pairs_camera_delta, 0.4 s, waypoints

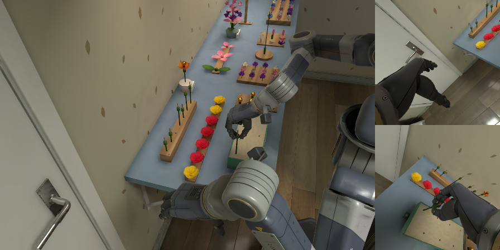R 173 34 993, 7 73 68, -95 -17 27, 8, tips 15 34 125, 24 59 126, 6 56 125, -10 41 64, -22 39 59. L 19 198 619, 7 73 68, 84 33 -43, 96, tips 15 12 123, 21 -106 124, 4 -106 125, -13 -107 122, -28 -104 102. Base. Camera 872, -6 -73 -69

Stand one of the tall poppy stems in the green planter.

R: position x=+0 y=+0 z=+0 rotation rx=-0.1 ry=+0.0 rz=+0.0 grip=+12 thumb thumb_x=+0 thumb_y=-5 thumb_z=+0 index index_x=+0 index_y=+6 index_z=+0 middle middle_x=+0 middle_y=+8 middle_z=+0 ring ring_x=+0 ring_y=+0 ring_z=+0 little little_x=+0 little_y=+0 little_z=+0 | L: position x=+0 y=+0 z=+0
